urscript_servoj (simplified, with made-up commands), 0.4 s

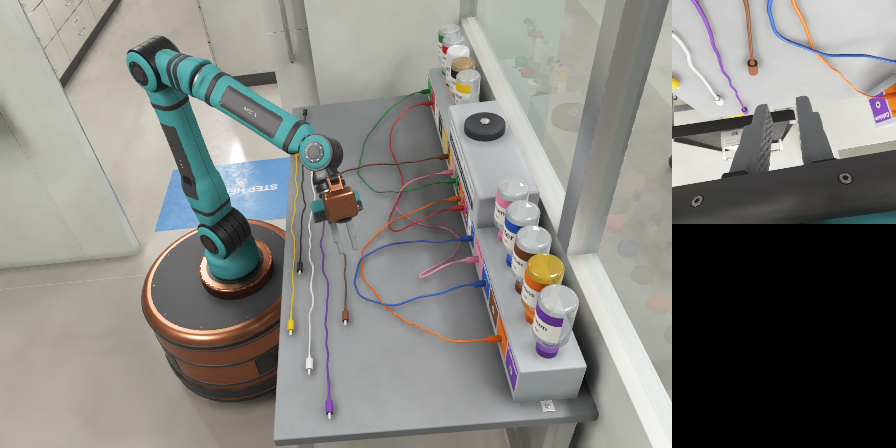R joints 30 -9 116 -42 42 63, 547 -391 117, 27 -67 -69, 93 37 0, 22. Camera 733 -1285 1031, -16 72 -68, 99 12 -11
servoj([0.5152, -0.1634, 2.0212, -0.7354, 0.7357, 1.0959])
rq_move(204)

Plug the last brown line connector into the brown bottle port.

servoj([0.5714, -0.0435, 2.0183, -0.9088, 0.7973, 1.4229])
